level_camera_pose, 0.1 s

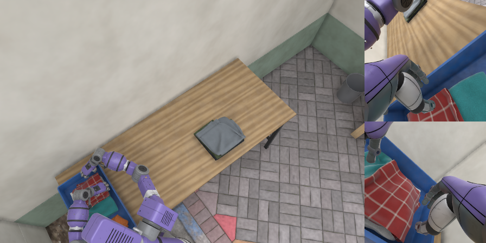R -711 1830 489, -16 99 2, -79 -12 -61, 40, tips 15 20 124, 21 74 125, 4 74 125, -13 74 122. L -617 1830 364, -19 98 4, -78 -12 -61, 39, tips 15 -20 124, 21 -74 126, 4 -74 125, -13 -75 122. Base. Camera 1983, -4 90 43, 100 5 0
R322958372484599502421488439040t500500500i500500500m500500500r500500500 L346958341481598504422488439039t500500500i500500500m500500500r500500500 B500500500

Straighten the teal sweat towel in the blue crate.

R324957372484599503420488441040 L345957340483598504423489438039r500500499
